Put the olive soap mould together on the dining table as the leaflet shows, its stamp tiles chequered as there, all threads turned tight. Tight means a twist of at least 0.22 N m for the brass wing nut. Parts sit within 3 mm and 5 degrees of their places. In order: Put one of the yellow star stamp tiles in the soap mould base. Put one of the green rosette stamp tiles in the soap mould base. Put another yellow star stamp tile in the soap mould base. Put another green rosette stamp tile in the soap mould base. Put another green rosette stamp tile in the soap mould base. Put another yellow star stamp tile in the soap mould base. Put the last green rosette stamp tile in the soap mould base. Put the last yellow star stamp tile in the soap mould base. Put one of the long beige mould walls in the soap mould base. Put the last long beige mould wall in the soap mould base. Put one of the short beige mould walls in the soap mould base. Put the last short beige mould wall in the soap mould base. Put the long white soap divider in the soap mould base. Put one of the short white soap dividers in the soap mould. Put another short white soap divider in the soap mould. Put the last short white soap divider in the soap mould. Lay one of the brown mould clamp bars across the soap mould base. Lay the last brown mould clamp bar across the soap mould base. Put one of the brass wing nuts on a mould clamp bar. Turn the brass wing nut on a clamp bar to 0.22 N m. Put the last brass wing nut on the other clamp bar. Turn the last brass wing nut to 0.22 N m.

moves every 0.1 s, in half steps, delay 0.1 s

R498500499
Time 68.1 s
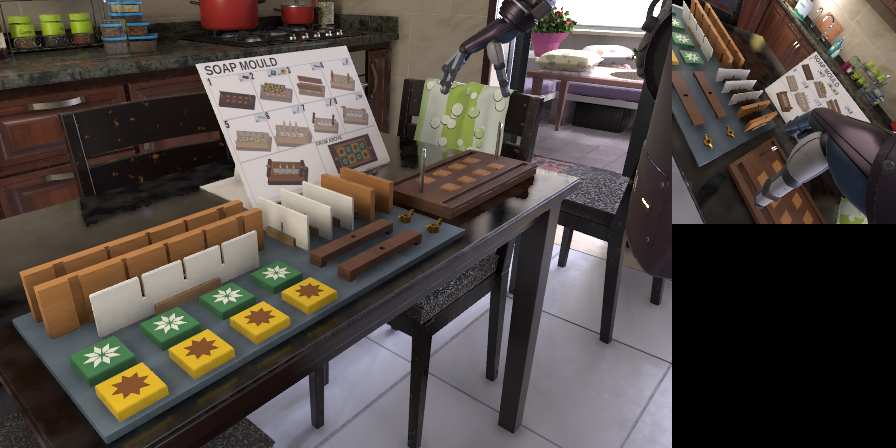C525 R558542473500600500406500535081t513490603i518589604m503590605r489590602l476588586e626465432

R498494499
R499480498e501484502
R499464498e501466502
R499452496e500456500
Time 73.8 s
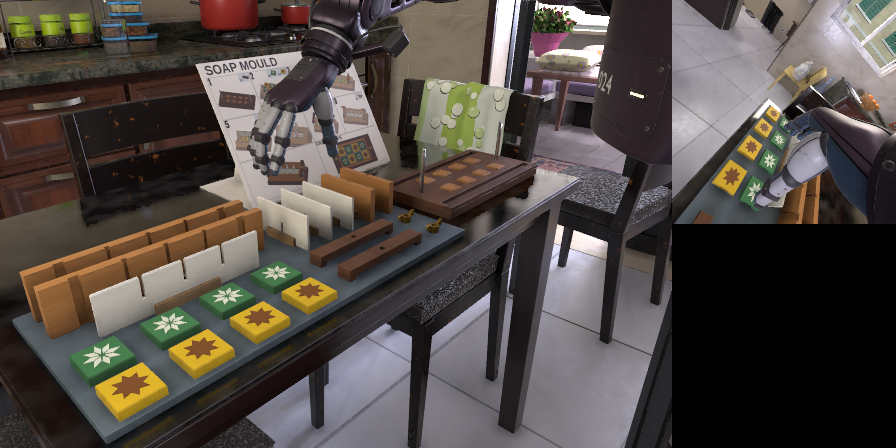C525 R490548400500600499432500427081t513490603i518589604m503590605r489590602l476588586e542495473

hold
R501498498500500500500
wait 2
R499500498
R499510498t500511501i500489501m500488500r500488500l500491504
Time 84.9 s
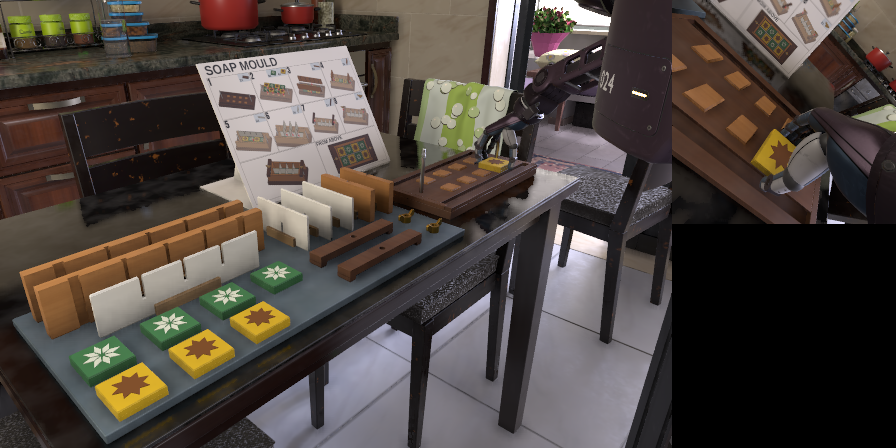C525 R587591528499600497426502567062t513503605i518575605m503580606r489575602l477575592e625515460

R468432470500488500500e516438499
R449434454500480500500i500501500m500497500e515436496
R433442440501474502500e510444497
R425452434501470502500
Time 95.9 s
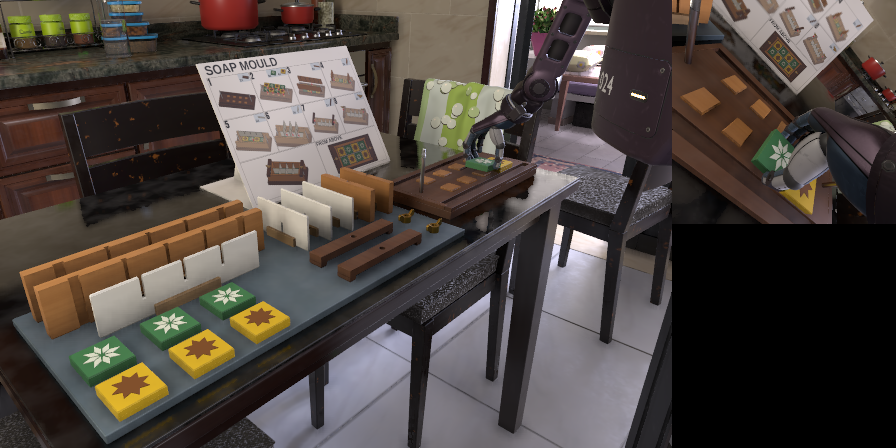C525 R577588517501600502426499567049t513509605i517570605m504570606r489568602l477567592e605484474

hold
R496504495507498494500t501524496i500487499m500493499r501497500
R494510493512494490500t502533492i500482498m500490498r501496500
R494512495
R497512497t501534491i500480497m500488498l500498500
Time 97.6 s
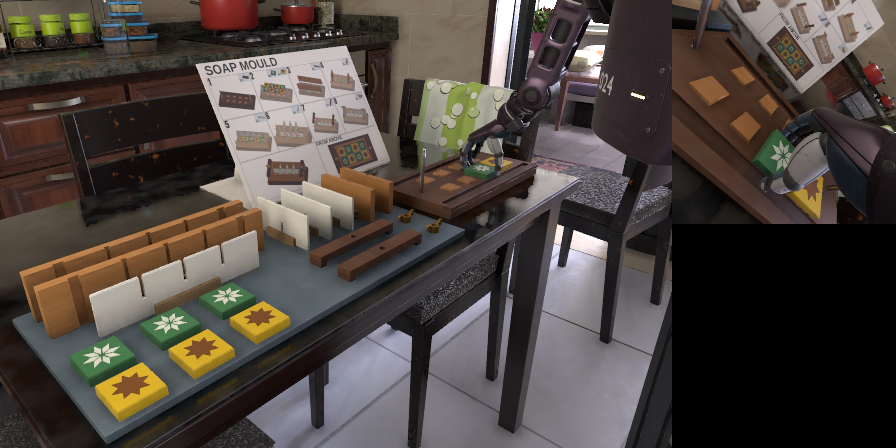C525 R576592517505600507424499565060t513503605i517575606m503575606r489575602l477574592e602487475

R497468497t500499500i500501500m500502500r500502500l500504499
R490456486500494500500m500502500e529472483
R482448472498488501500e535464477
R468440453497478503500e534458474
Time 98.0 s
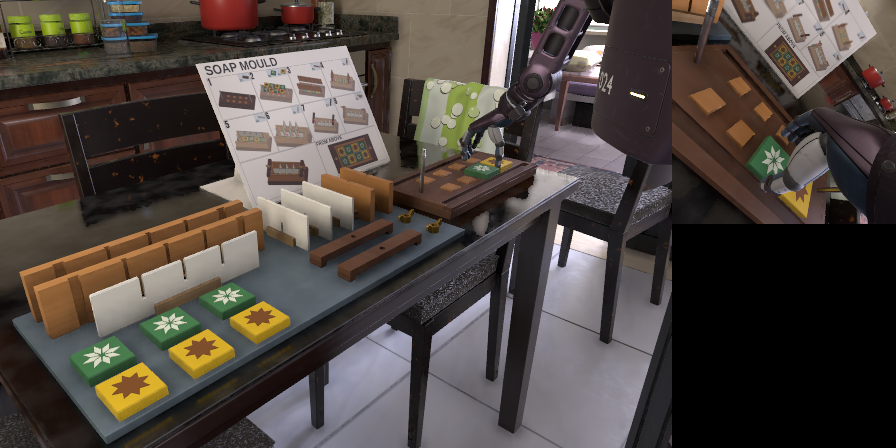C525 R575583514504600507421499562061t513503605i517576606m503576605r489577602l477577591e608480472

R455436436497470505500e518450476
R445442424495466506500e507450479
R437450418495464504500
R434460417495464504500
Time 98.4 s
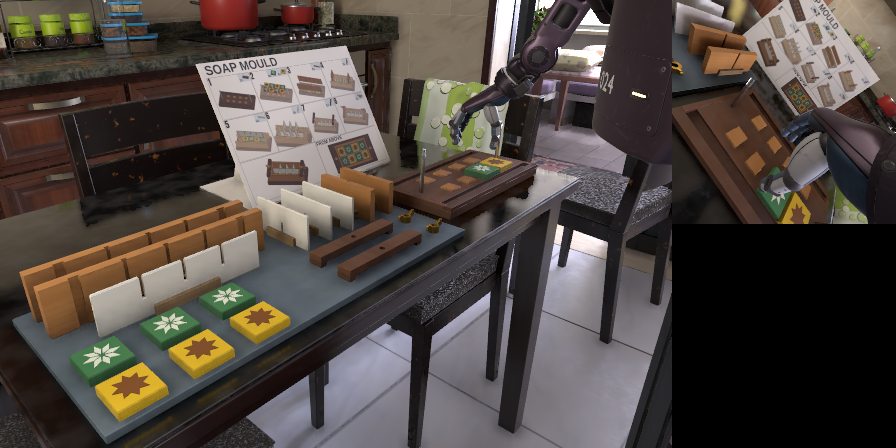C525 R565570500500600505409498541061t513502605i517576606m503577605r489577602l477577591e611470467

R431470414494464502500
R429482412494464502500e496498501
R427488413496462501500e511526503
R425496411496464501500e525554507
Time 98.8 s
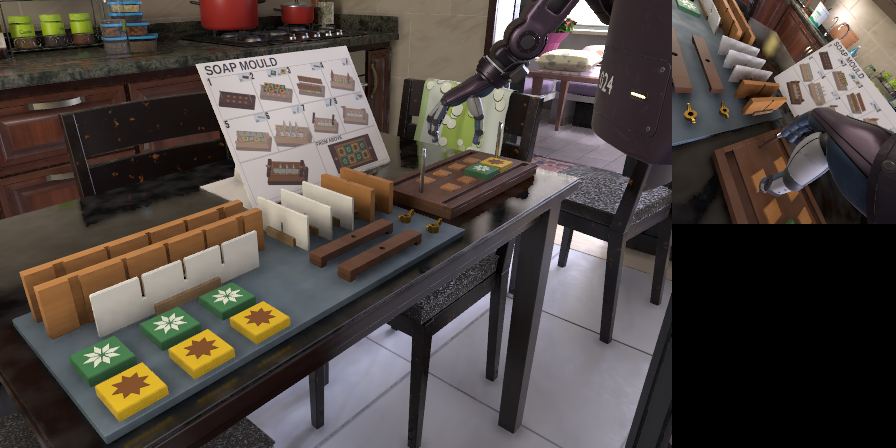C525 R550565482499600502401499515061t513502605i517576606m503577605r489577602l477577591e612469466

R425500413496466501500e515564515
R425504413498466501500e493560525
R425506413500466500500e468556532
R425510413500466500500e450554537
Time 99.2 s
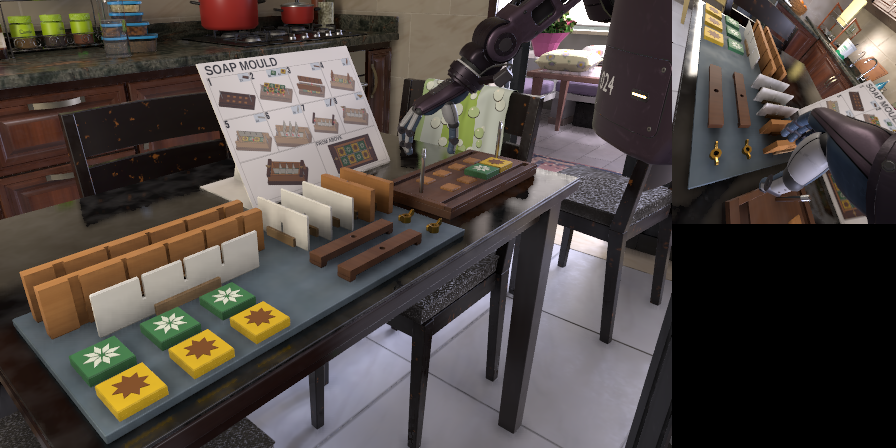C525 R535566464498600501401499490061t513502605i517576606m503577605r489577602l477577591e612483471

R428512415498468501500e436550537
R428514415498470499500e419546538
R428514415499470498500e412544536
R430514416500472500500
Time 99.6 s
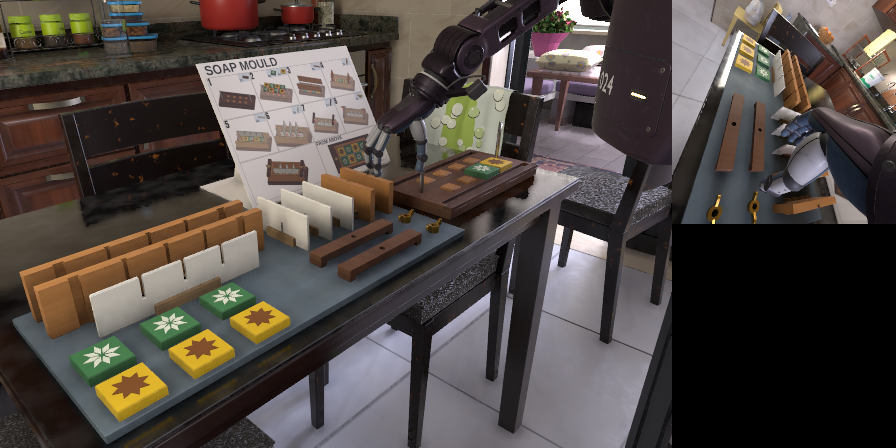C525 R520569446500600500406499467061t513502605i517576606m503577605r489577602l477577591e595493478

R430516416500472500500
R432516416500474500500
R431516414500476500500
R433516413500476500500
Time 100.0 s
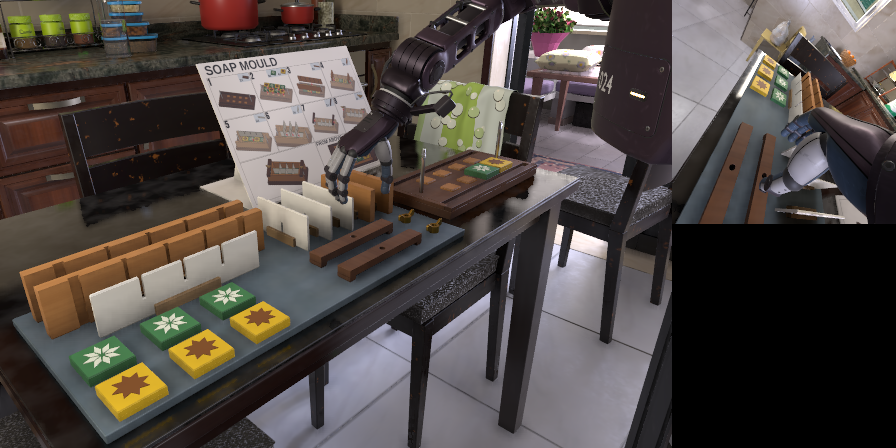C525 R506572428500600500414500449061t513502605i517576606m503577605r489577602l477577591e571501480

R433516413501478502500
R435516413501480502500
R438516414500480500500
R437516412500482500500e395520453
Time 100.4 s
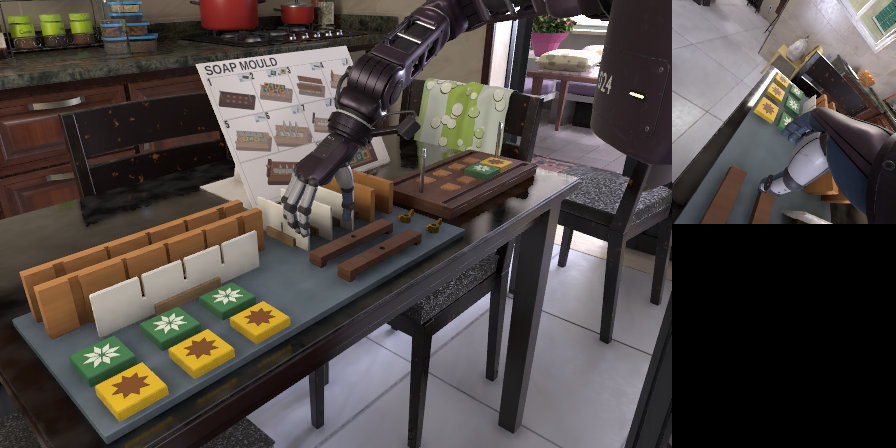C525 R493576412500600500422500438061t513502605i517576606m503577605r489577602l477577591e552506476

R437516412501484502500
R440520413501486502500
R445524416500488500500
R458530433500492500500
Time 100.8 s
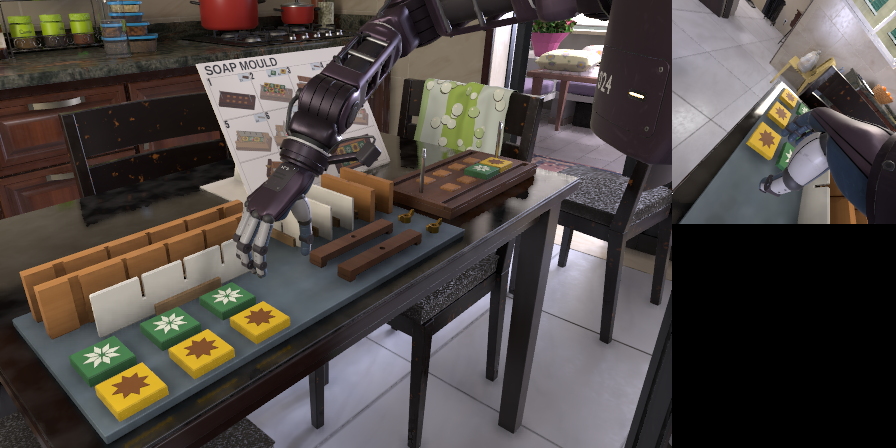C525 R480580393500600500430500429061t513502605i517576606m503577605r489577602l477577591e531511464

R472532452501494502500
R486530475
R496522493
R502512499
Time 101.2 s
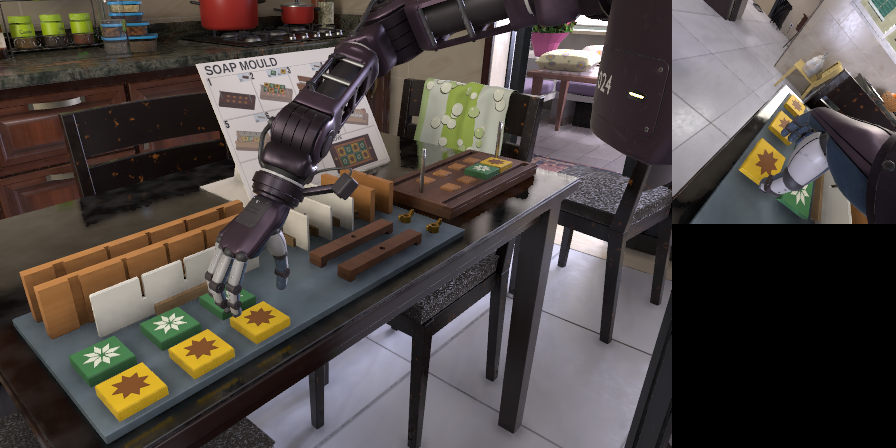C525 R475587384500600501432501426061t513502605i517576606m503577605r489577602l477577591e521517454

R502506499
hold
hold
hold
hold
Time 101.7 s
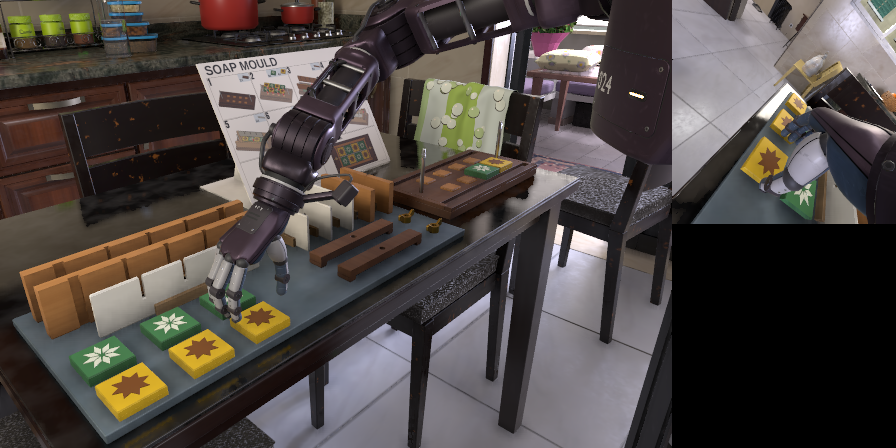C525 R475588384500600500432500426061t513502605i517576606m503577605r489577602l477577591e522517454

R502500499
R504500501
hold
R504498499
hold
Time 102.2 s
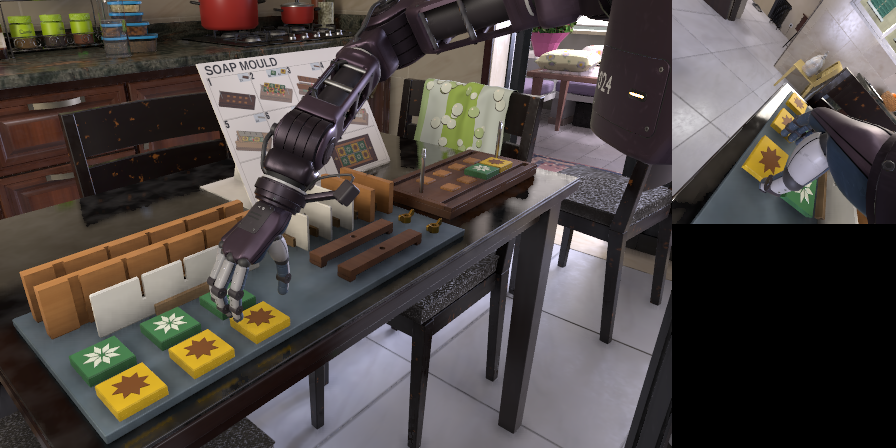C525 R475588385500600500432500426061t513502605i517576606m503577605r489577602l477577591e522518455

hold
R501510498
R501520498
R501526498
R502528499t500504500i500496500m500495500r500495500l500496501
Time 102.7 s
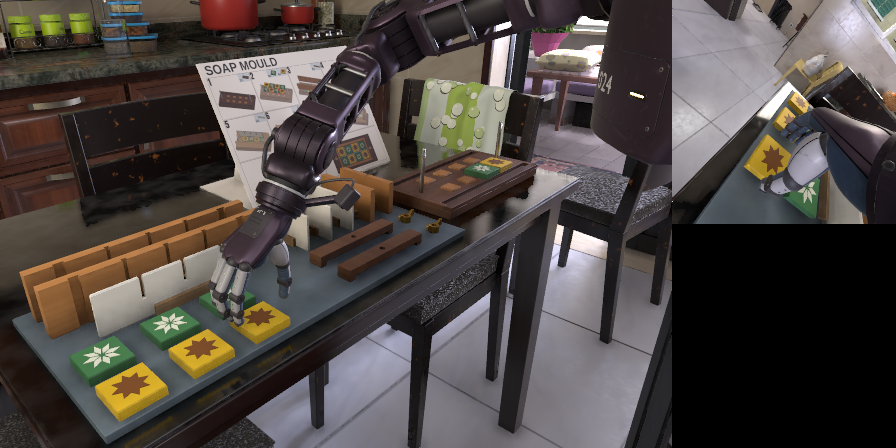C525 R475590385500600500432500426061t513502605i517576606m503577605r489577602l477577591e522519454

R501524498l500495501
R501516498t500504500m500495500r500495500l499495500
R501508498t500504500i500496500m500495500r500495500l499499499
R502502499t500504500m500495500r500495500
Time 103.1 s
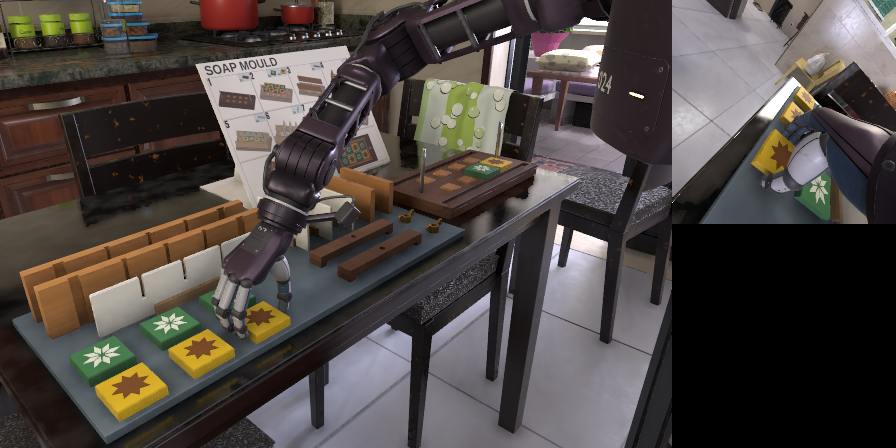C525 R475596385500600500432500426053t513506605i517572606m503571605r489572602l477570593e522522453

R502500499t500499500i500496500m500495500r500495500l500497499
Rt500502500i501500500m501500500r500499500l500497500
Rt500509500i500498500m500499500
Rt500517499i500496500m500499500r500499500
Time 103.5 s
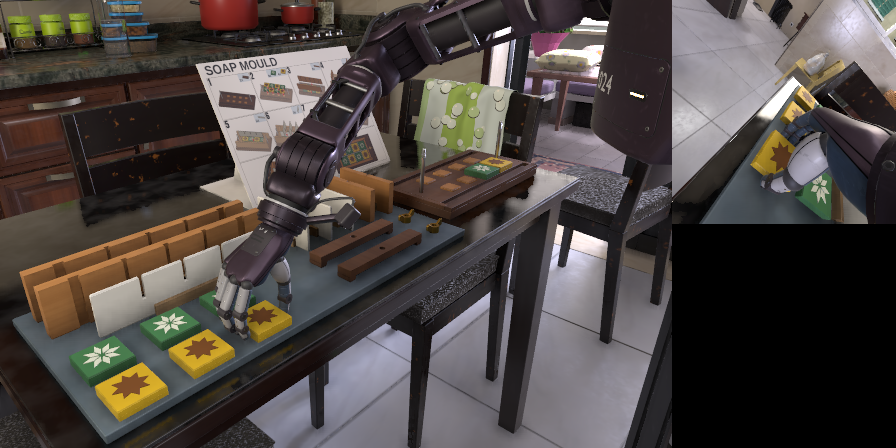C525 R476596385500600500432500426051t513506605i518570606m503569605r489569602l477568592e522522453

Rt500517498i500494499m500497499
Rt500516498i500492499m500495499l500499500
Rm500494499
Rl500499500
R501494498
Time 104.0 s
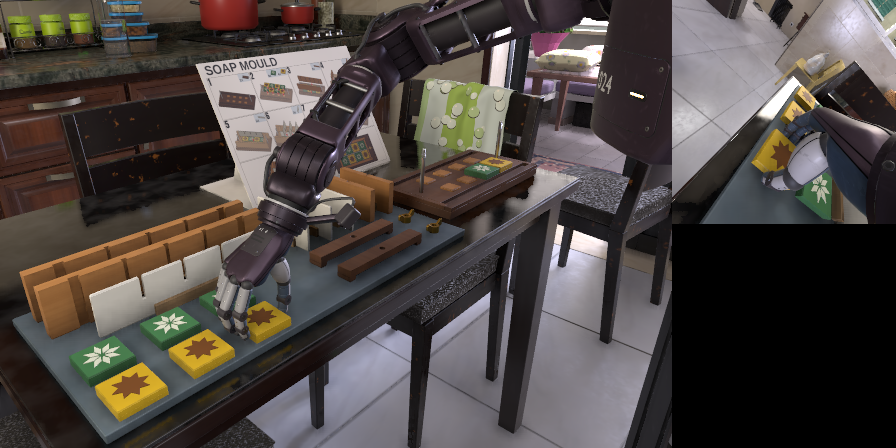C525 R476596385500600500432500426049t514509605i518570605m503570605r489569602l477567592e522522453

R501484498
R506466507500502500500e502474514
R516444520499504498500
R533436541497510497500
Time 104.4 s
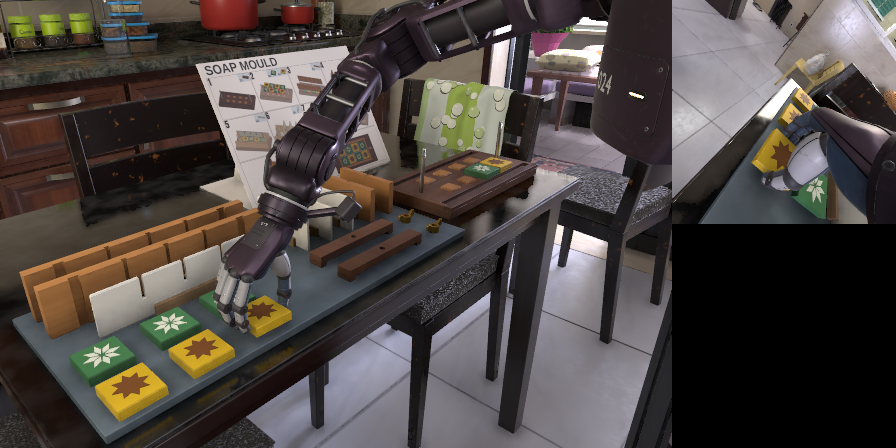C525 R476592385500600500432500427049t514508605i518570605m503570605r489569602l477566592e522520454

R549442563497516497500
R561456576499518496500
R569468582498522494500
R572476583498524494500
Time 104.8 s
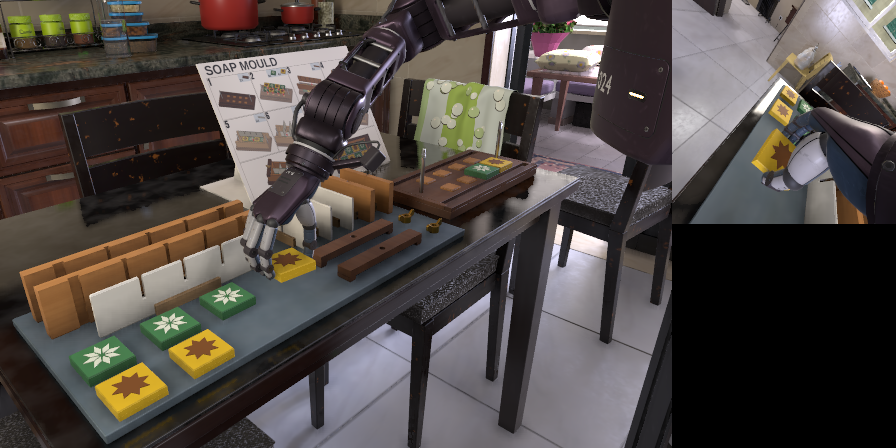C525 R485580398502600499425500434049t514508605i518570605m503570605r489569602l477566592e535512467

R574482583499526496500t498515498
R575486580497526497500
R578490582497528497500
R579492579499530498500
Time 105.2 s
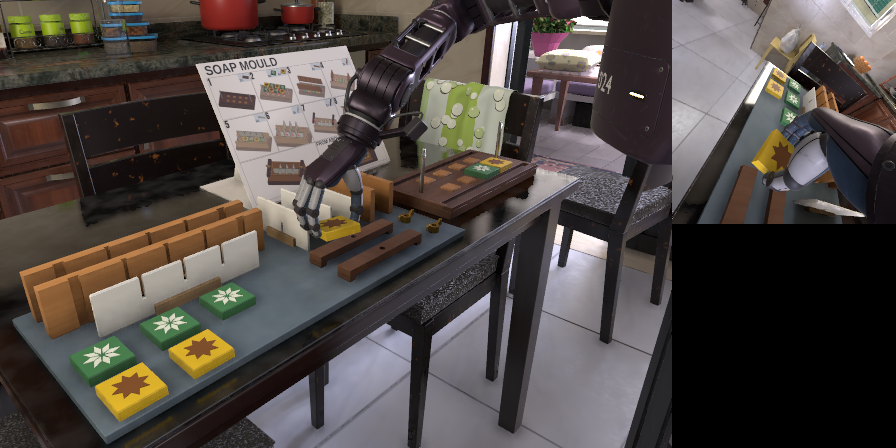C525 R500576416504600496414501449049t512508604i518570605m503570605r489569602l477566592e558506478

R580494577499532498500t501515499r500498500
R582496576498534499500
R580498577500534500500e613458488
R580500577500534500500t502515498r500498500e610462477
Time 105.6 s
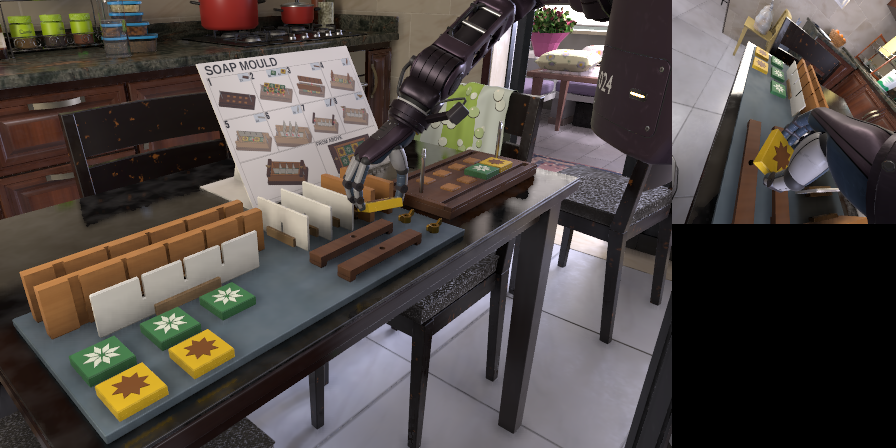C525 R518575434503600494404501471049t511509604i518570605m503570605r489567602l477566592e583497480

R578502577500536500500e608468469
R577506578502538499500
R575506580502538499500r500498500
R572508583502538499500
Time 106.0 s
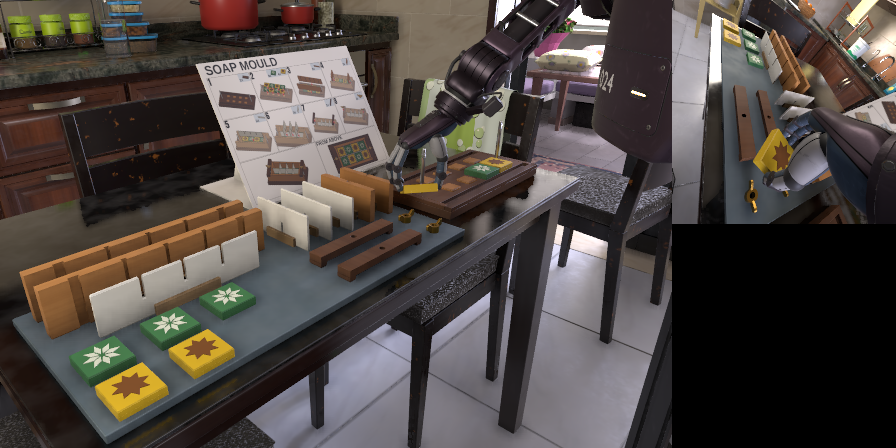C525 R536575453500600493400501501049t512509604i518570605m503570605r489565602l477566592e610489472

R569510588504538499500
R563510590504538499500
R560512593504538499500
R554514595506538498500
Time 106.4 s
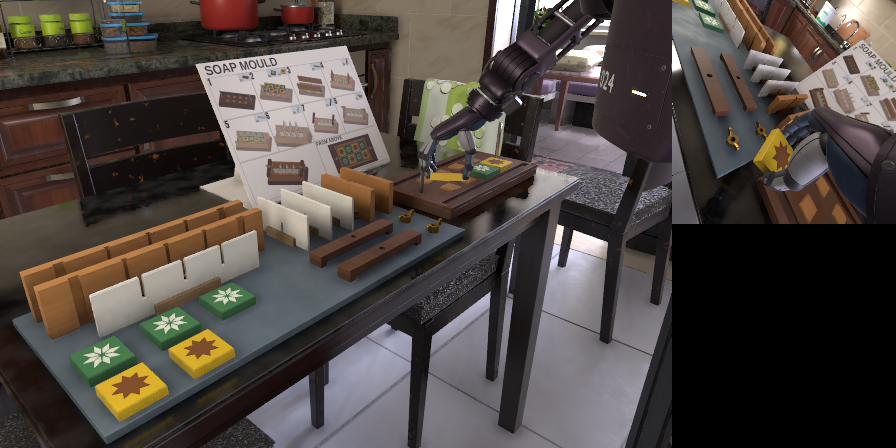C525 R549577470499600495403500526049t512509604i518570605m503570605r489563602l477566592e620487466

R550514596508538498500t502515499i499491500
R546516595508538498500
R544518596505536496500
R535520584505532496500
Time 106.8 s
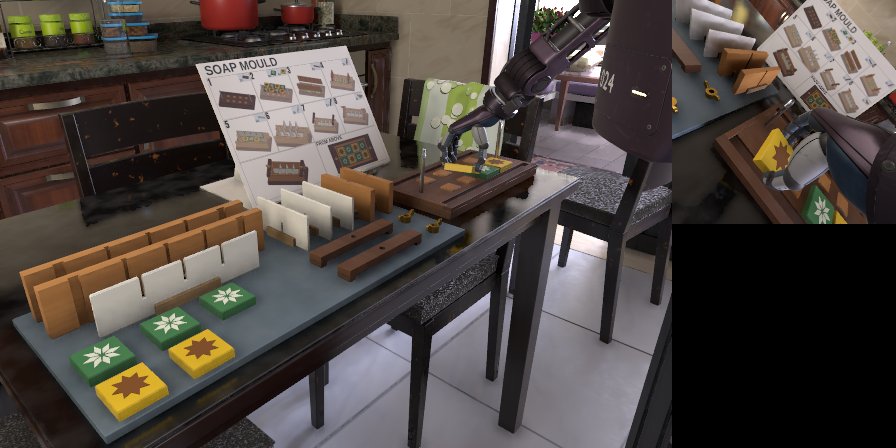C525 R562581494499600499416500555049t514509605i517571606m503570605r489563602l477566592e624489464

R523520566505524496500
R512520540503514497500
R503520516
R498516501502502499500
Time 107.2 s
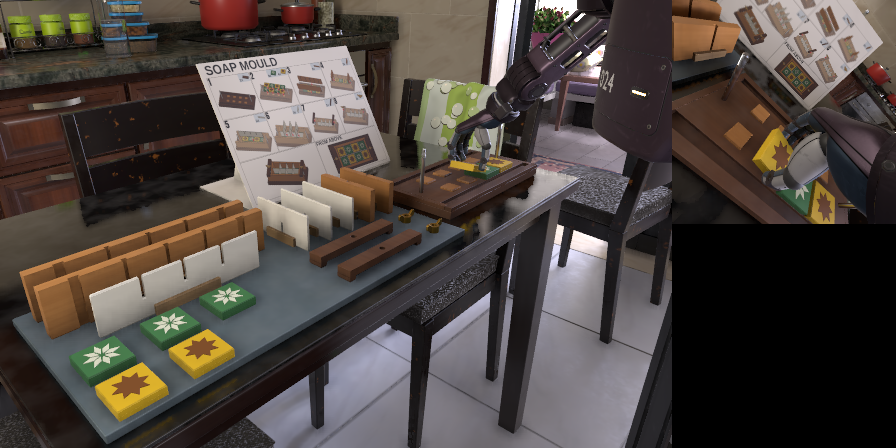C525 R566585506501600501425500566049t514509605i517571606m503570605r489563602l477566592e622493465

R497510497
hold
R498500499
hold
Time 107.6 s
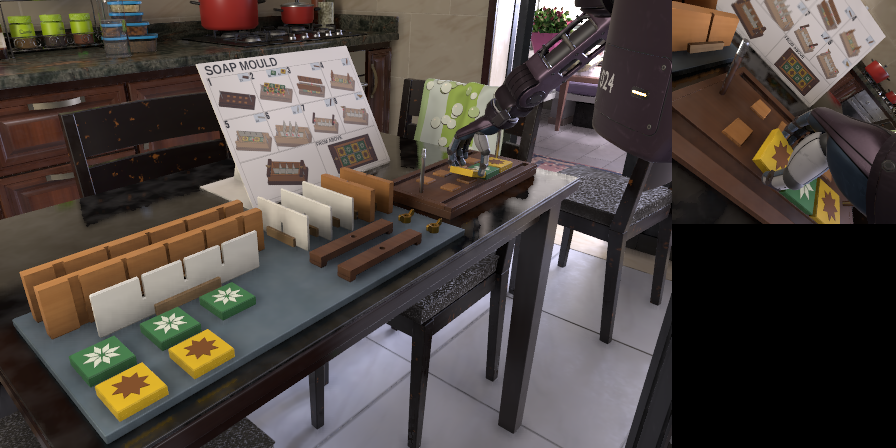C525 R566588506501600502426499567049t514509605i517571606m503570605r489563602l477566592e623496465

hold
hold
Rt500514498m501494499
hold
R497500497
R495500497
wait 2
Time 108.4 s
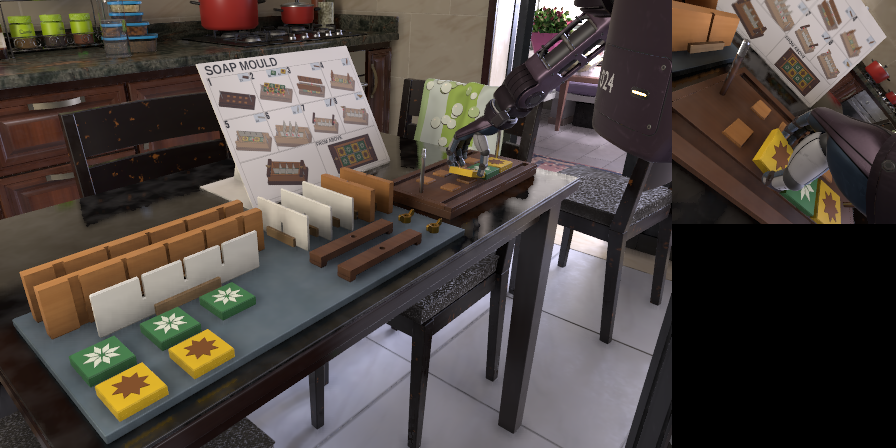C525 R566588506501600502426500567049t513509604i517571606m503570605r489563602l477566592e622496465

hold
R499492496503500497500
R499486496507500494500
R497490497512500490500
R496498495517500487500
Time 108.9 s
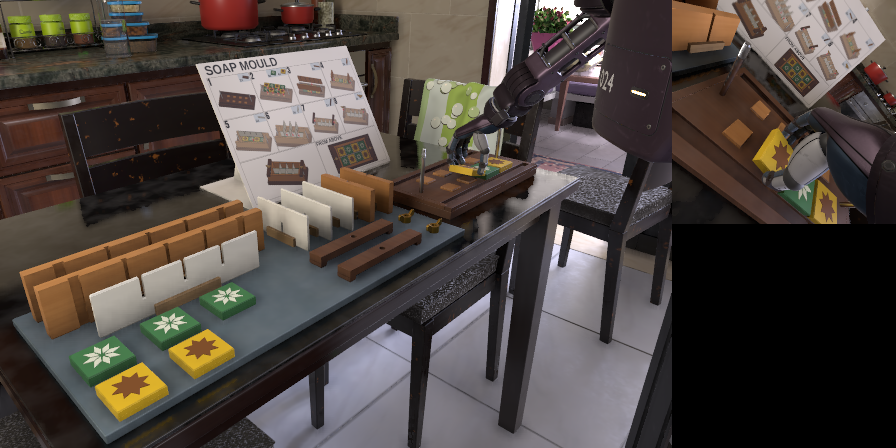C525 R566586506504600505426499567049t513509604i517571606m503570605r489563602l477566592e624496464

R494500493518500484500
R494498495515498487500
R497500497510498491500
R497504497507500494500
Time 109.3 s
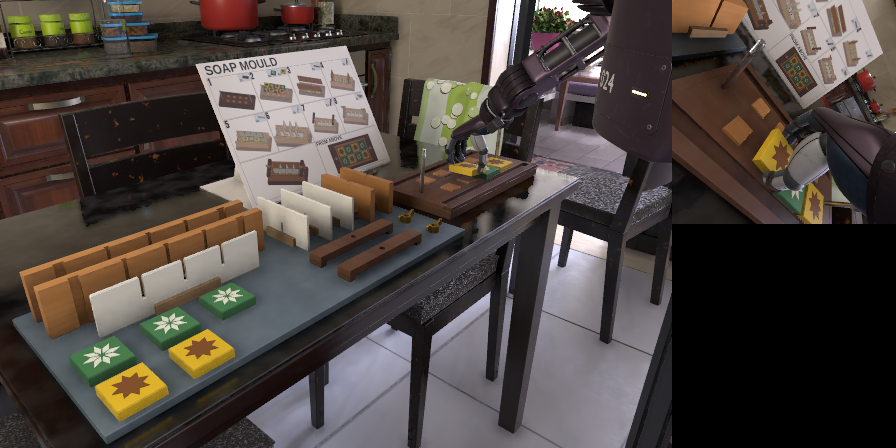C525 R566586506512598516425499566049t513509604i517571606m503570605r489563602l477566592e625500463

R497504497
R499504498
hold
R498500499
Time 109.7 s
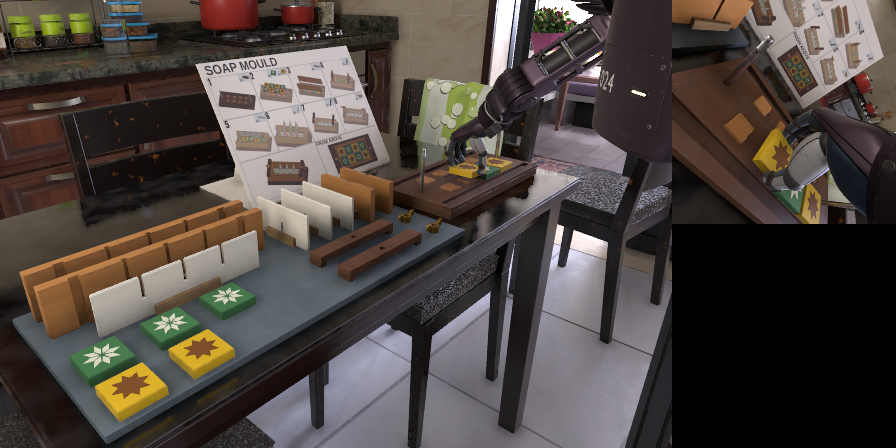C525 R566587506515597519425499566049t513509604i517571606m503570605r489563602l477566592e625502463

hold
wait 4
R498506499504500499500t500523496i500486498m500492499
R498512499505498496500t501532492i500482497m500489498r500499500
R499514498t501532492i500481497
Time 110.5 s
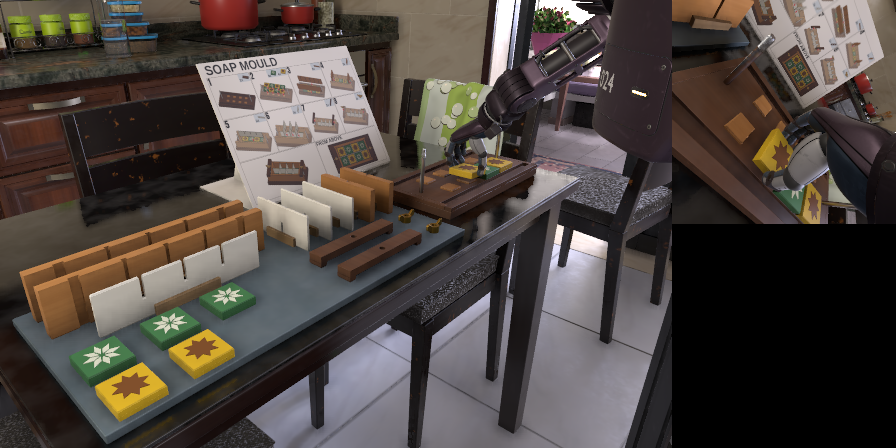C525 R566588506515597520425498566048t513509604i517570605m503570605r489563602l477566592e625504463

R499512496502500499500t502534492i499480497m500487498r500496499l500498500
R499510496r500496499
R498508499t502526495i499485498m500490498r500498500
R498504499t501509499i500495500m501497499r500502501l500501500
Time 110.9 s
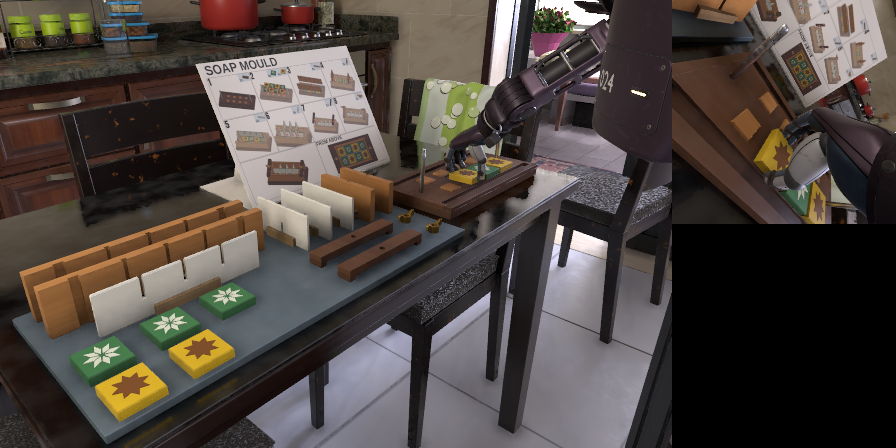C525 R566591506516596521425498566048t512510605i517570605m503570606r489560601l477565592e625506462

R498502499t500499500i501501500m501501500r500504501l500503500
Rt500497500i501503500m500503500r500506500l500505500
Rt500496500i500505500m500505500r500506500l500506500
Rt500494500i500506500m500506500r500514500l501507500
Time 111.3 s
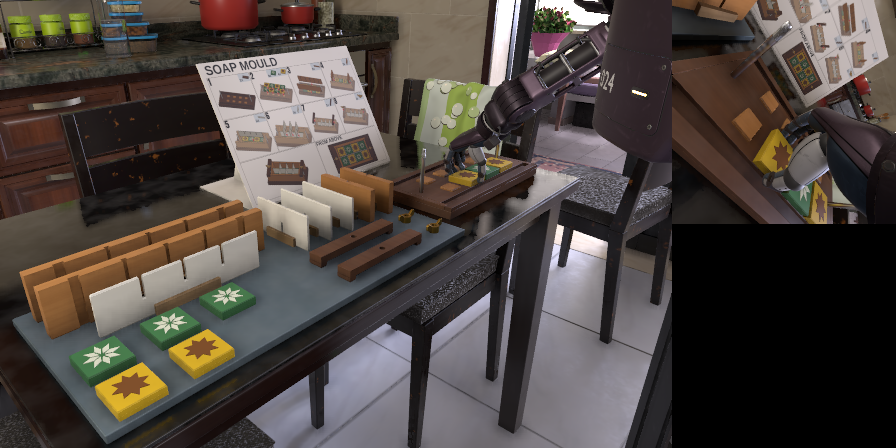C525 R566591506516596521425497566053t512507605i518573605m503572605r489564602l477569592e625506462

Rt500496500i500502500m500502500r500515500
R499500498t500499500i500499500r500508500
Rr500501500l500502499
hold
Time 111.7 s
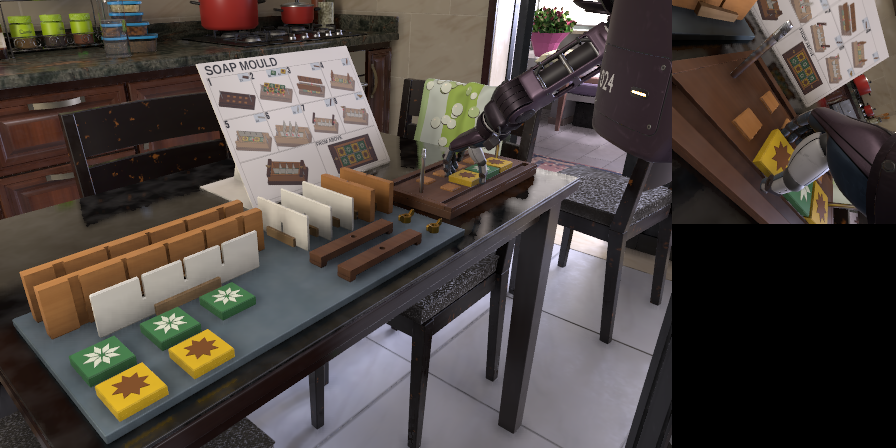C525 R566591506516596521425498566061t512503605i518576605m503576605r489577602l478575592e625507462

Rt501501500i500499500
R498490499r500499500l500500501
R498474499l500498501
R492454494500496500500t500498500i500502500m500502500r500502500l500501500
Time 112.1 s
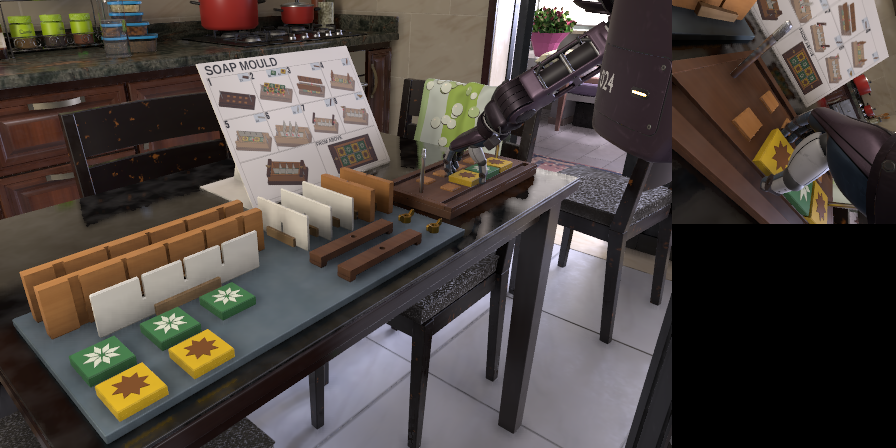C525 R566591506515596521425498566059t513504605i518575605m503575605r489576602l477577591e625506462

R480432487498490501500r500502500
R462422478494480502500m500501500
R444424466493470504500l500502499
R434436459491464505500
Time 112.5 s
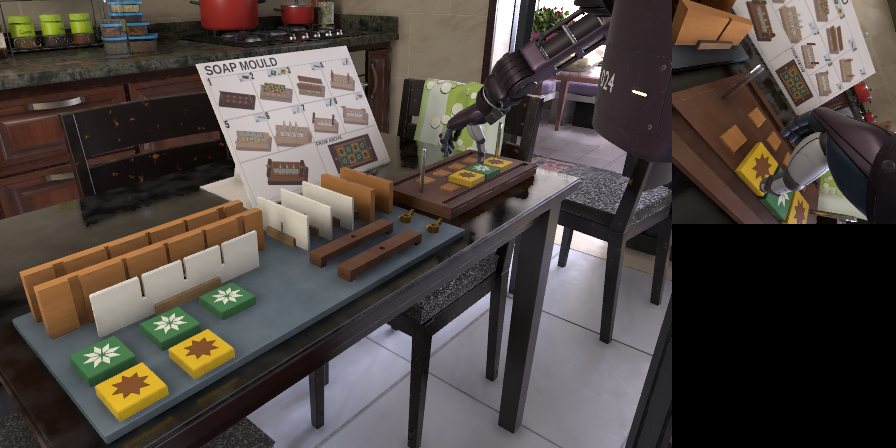C525 R560576502512597520418498558062t512502605i518577606m503577605r489577602l477578591e624490464

R430446453490464503500
R427454448488464503500
R428460444488464503500
R427466440490462503500
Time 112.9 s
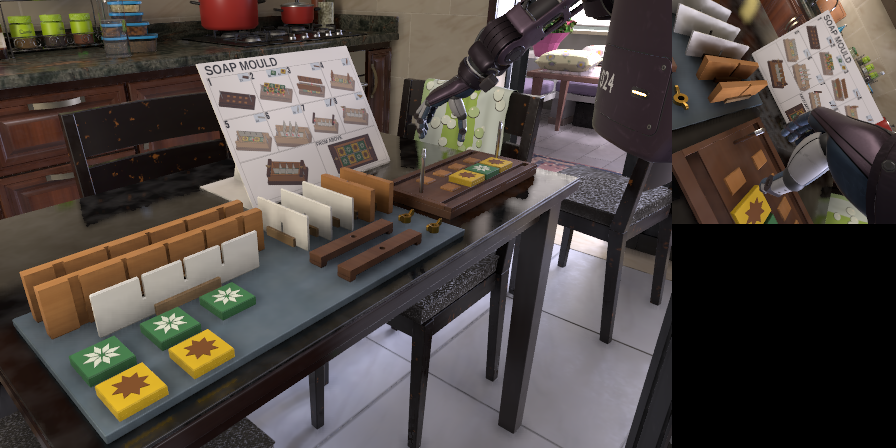C525 R545565492505599515406500534062t512502605i518577605m503577605r489577602l478576591e614477468

R425472434492462502500
R425480426492464500500
R425488422492464500500
R426494417494466500500
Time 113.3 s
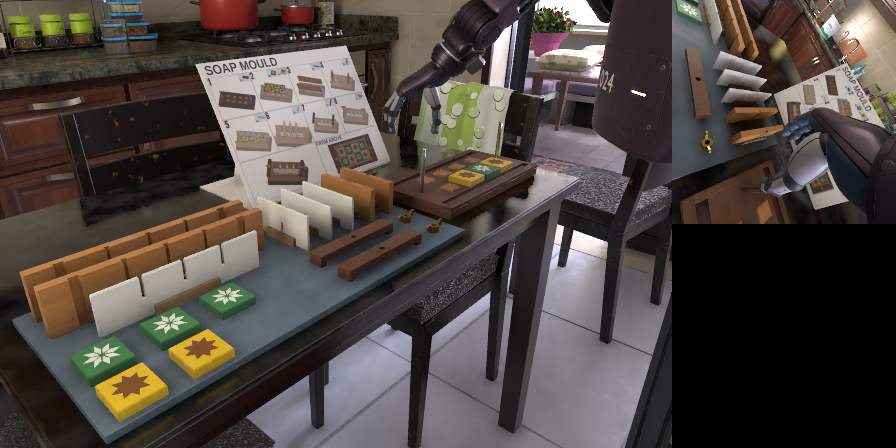C525 R530559477501599510400501507062t512502605i518577605m503577605r489577602l478576591e600471472

R428500415494468502500
R429506414494470502500
R431510414496470499500
R432514416498472499500
